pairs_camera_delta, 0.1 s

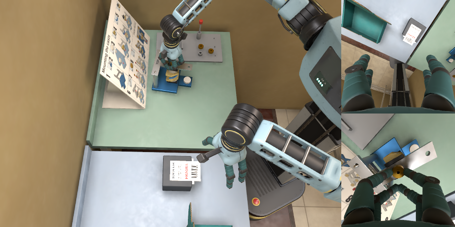R 0 -209 1242, -2 47 88, 76 58 -29, 18, tips 18 -17 130, 19 17 130, -19 5 126, -19 -5 127. L 142 126 790, -2 47 88, -43 -80 42, 112, tips 19 66 131, 19 -66 131, -19 -66 131, -19 66 131. Camera 1139, 2 -47 -88

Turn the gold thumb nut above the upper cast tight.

R: position x=+0 y=-1 z=-2 rotation rx=+0.0 ry=+0.0 rz=-0.2 grip=-3 thumb thumb_x=-1 thumb_y=-1 thumb_z=+0 index index_x=+0 index_y=+2 index_z=+0 middle middle_x=+0 middle_y=+2 middle_z=+0 ring ring_x=+0 ring_y=-1 ring_z=+0 | L: position x=+0 y=+0 z=+0 rotation rx=+0.0 ry=-0.1 rz=-0.1
